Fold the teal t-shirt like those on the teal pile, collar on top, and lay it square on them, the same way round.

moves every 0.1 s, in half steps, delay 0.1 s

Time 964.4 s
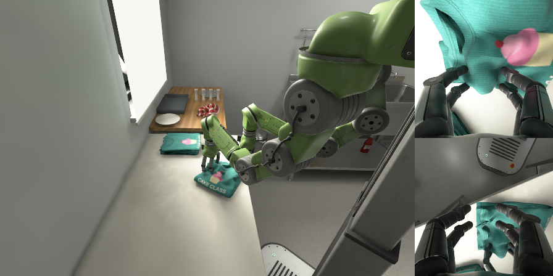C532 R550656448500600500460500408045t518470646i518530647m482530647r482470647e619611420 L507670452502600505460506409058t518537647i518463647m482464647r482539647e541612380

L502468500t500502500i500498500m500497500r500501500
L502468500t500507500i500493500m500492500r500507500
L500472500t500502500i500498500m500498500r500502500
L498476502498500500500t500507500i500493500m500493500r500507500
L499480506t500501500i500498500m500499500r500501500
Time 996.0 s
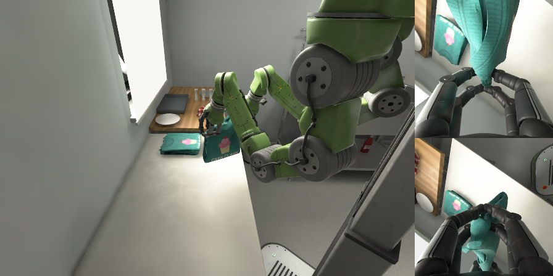C532 R540611461473593526546536419000t518496647i518505648m482510645r482490645e620589420 L500611439473593526545536418006t517512645i518490644m482495642r482505643e549595366

B505496505
B513489514
L502500502 B522482524
B531475534
B539469542
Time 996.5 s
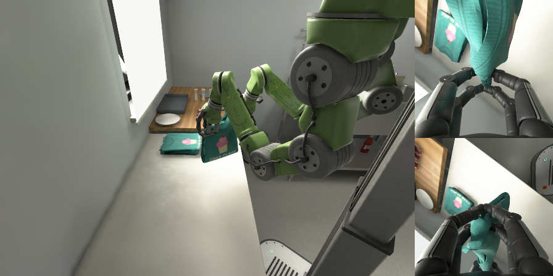C532 R535610464471592525549537421000t518496647i518505648m482510645r482490645e618589426 L497611440472593525549536421006t517512645i518490644m482495642r482505643e548595370

B546464549
B551461554
B554459558
B555458560
B555458560
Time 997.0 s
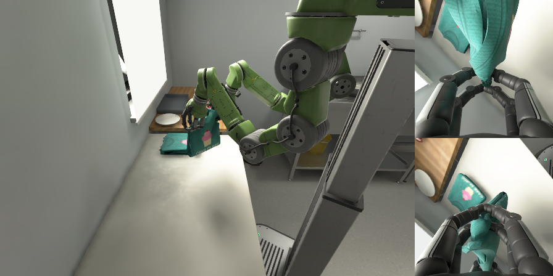C532 R509611483467593518565536433000t518496647i518505648m482510645r482490645e597589463 L477611451467593518565536433006t517512645i518490644m482495642r482505643e542595393

B554459558
L501498496 B551461554
B546464549
B539469542
B531475535
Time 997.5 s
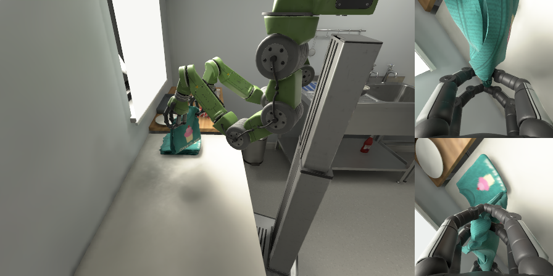C532 R485611494465593512575536445000t518496647i518505648m482510645r482490645e578589486 L459611457465593512575536444006t517512645i518491644m482495642r482505643e534595408

B523481526
B514489515
hold
hold
hold
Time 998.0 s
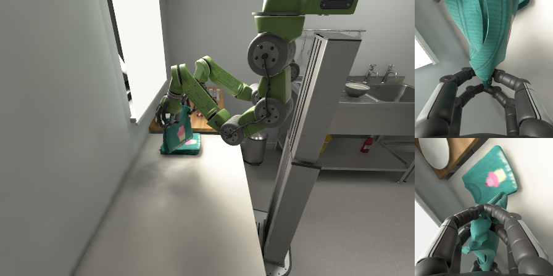C532 R476611496464593510579536450000t518496647i518505648m482510645r482490645e567589497 L452611457464593510579536449006t517512645i518491644m482495642r482505643e530595415

hold
hold
hold
R498500502
hold
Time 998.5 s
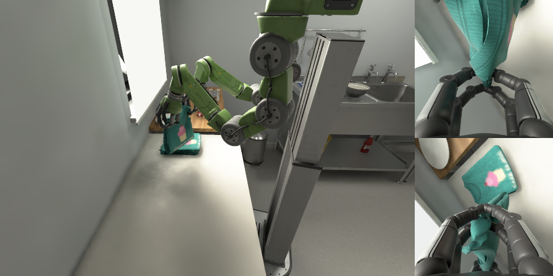C532 R476611495464593510579536450000t518496647i518505648m482510645r482490645e567589496 L452611457464593510579536449006t517512645i518491644m482495642r482505643e529595415

hold
hold
hold
hold
hold
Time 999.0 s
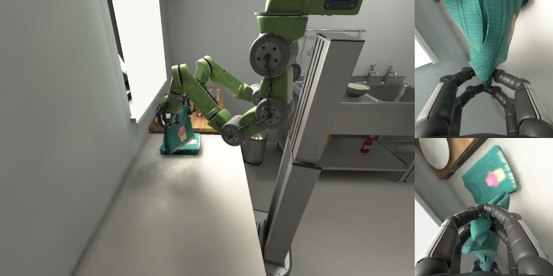C532 R476611495464593510578536450000t518496647i518505648m482510645r482490645e567589496 L453611456464593510578536449006t517512645i518491644m482495642r482505643e529595415

hold
hold
hold
hold
hold
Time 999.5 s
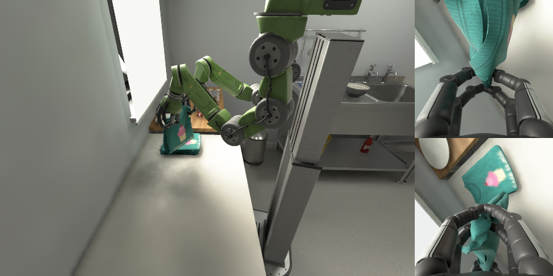C532 R476611495464593510579536450000t518496647i518505648m482510645r482490645e567589496 L452611457464593510579536449006t517512645i518491644m482495642r482505643e529595415

R502500502 L504498501
R503500505 L505498503500498500500
R504500509500498500500 L509498504502496500500
R507498513502494500500 L514498507502494500500
R508498517504492499500 L519500512502492500500
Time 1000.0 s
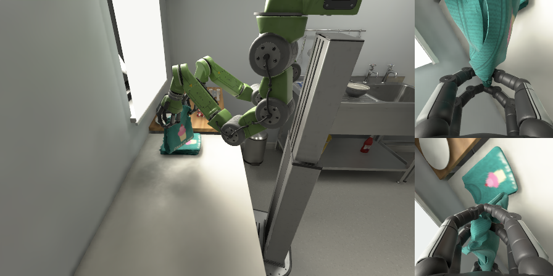C532 R477611497464593510579536450000t518496647i518505648m482510645r482490645e567589497 L453611457464593510579536451006t517512645i518491644m482495642r482505643e530595415

R509498523504490499500 L524500515504490499500
R510500528504488499500 L527500519504488499500
R511500532503488497500 L529498522504488499500
R512502534503486497500 L532502524503486497500
R512502536503486497500 L534502525505484497500
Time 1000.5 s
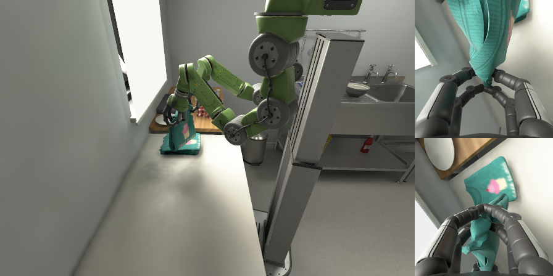C532 R479611503464593509584536459000t518496647i518505648m482510645r482490645e569589497 L460611462464593509584537459006t517513645i518491644m482495642r482505643e532594415

R512502536504484499500 L535502527505484497500
R512502536506484499500 L537504529503486497500
R512502536505484497500 L537504529503486497500
R512502534503486497500 L535504527503486497500
R512504534503486497500 L535504527505484497500
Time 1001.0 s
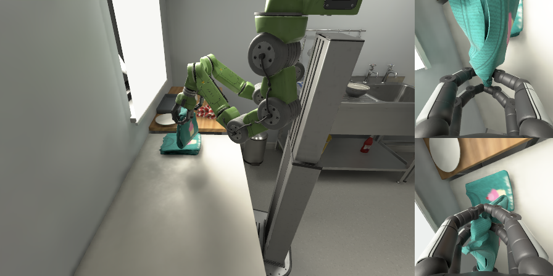C532 R481612513465593507589536473000t518496647i518505648m482510645r482490645e571588498 L468612469465593507589536472006t517513645i518491644m482495642r482505643e535593416

R512506534503486497500 L533504528505484497500
R512506534503486497500 L533506528503486497500
R511506532503486497500 L533506530503486497500
R509510533503486497500 L535510529503486497500
R509514531503486497500 L533514528503486497500
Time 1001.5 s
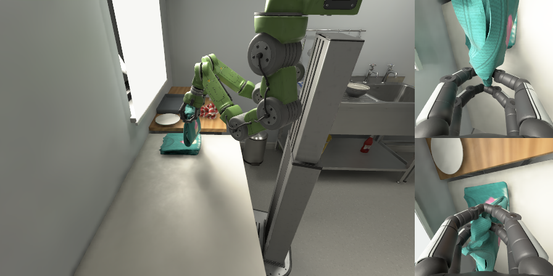C532 R484614522467594505593534485000t518496647i518505648m482510645r482490645e572588499 L477614477466594505593534485006t517513646i518491644m482495642r482505643e537592418

R510518528503488497500 L528518527503488495500
R509518525503490497500 L526518525503490495500
R507518521502490498500 L523516520503490497500
R506516519502492498500 L520516516502492498500e501506506
R507512515502494500500e498502502 L515514513502494498500e500508508
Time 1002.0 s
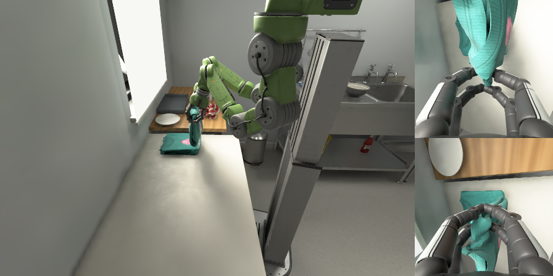C532 R485619529469595504595532495000t518496647i518505648m482510645r482490645e571588499 L483619483468595504595532495006t517513646i518491644m482495642r482505643e538591420

R506510509502494500500e502496500 L512510510502496498500
R503506505e502494500 L510506506502496500500
R503502503e500498500 L507504503
Re500502500
hold
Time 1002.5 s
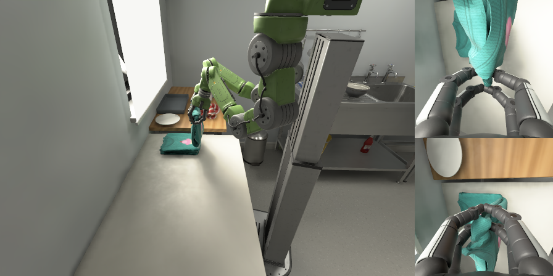C532 R486621531469595503595531498000t518496647i518505648m482510645r482490645e572588499 L485621486469595504595531498005t517513646i518491644m482495642r482505643e538592421

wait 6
R500500498
L500500498
R498502500500498498500 L498502500500498498500
R497504503 L496504501
R493506504500498498500 L495506503500498498500
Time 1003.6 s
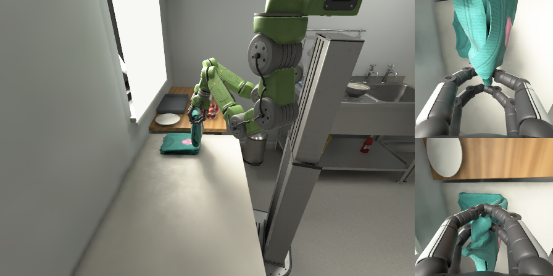C532 R486622532470595503595530499000t518496647i518505648m482510645r482490645e571588500 L485622486470595503595530499005t517513646i518491644m482495642r482505643e538592422

R489508505500500498500 L493508504500498498500
R487510505499500496500 L489510505499498496500
R486510503499498496500 L486512503
R484514501499498496500 L482514502499500496500
R479516498499500496500 L479514498501500496500
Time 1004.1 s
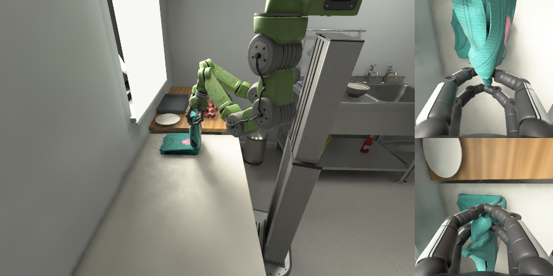C532 R483624533472596502596528499000t518496647i518505648m482510645r482490645e567588501 L482624487472596502596528499005t517513646i518491644m482495642r482505643e536592424

R477516497499500494500 L477516497501500494500
R475516497499500494500 L477518497499500494500
R475518497501500494500 L475516497499500494500
R475518497501500494500 L475518497501500494500t502472484
R475516497501498494500 L475518497500500492500
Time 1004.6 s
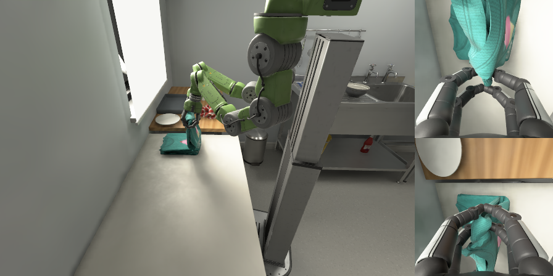C532 R476629533477597501597523498000t518496647i518505648m482510645r482490645e560588504 L476629487477597501597523499005t517513646i518491644m482495642r482505643e532592426

R477518497499498494500 L475518497500498492500
R477518497499500494500 L477520497500498492500t501472484
R477520497500500492500r500536476 L476520495501500494500
R477520497500500492500 L477520497501500494500
R477520497500500492500 L477520497500500492500
